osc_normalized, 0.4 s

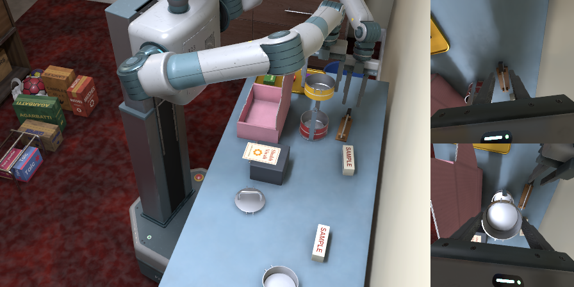R 460 206 219, 3 -10 -99, 96 27 0, 99. L 540 344 71, 7 -36 -93, 98 19 0, 40. Base. Camera 903 -1087 1325, -39 57 -72, 85 53 -4

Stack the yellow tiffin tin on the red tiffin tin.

[-0.003, -0.001, -0.028, 0.000, 0.000, 0.000, -0.39, 0.000, 0.000, 0.000, 0.000, 0.000, 0.000, 0.38, 0.000, 0.000, 0.000]
